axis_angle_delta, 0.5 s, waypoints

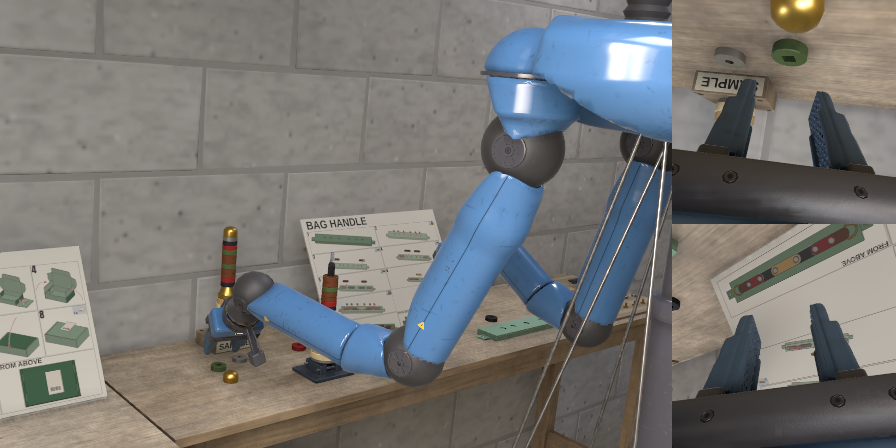R 558 -302 128, 51 -29 -81, 50 87 0, 43. L 674 253 56, 68 -24 -69, 34 94 0, 46. Base. Camera -514 1198 622, 68 -71 -20, -71 -70 8

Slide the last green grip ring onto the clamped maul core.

right position: 0.0 0.0 0.0
left position: 1.4 -0.5 -3.7; rotation: 0.38 0.59 -0.71 0.4
base: 0.0 0.0 0.0
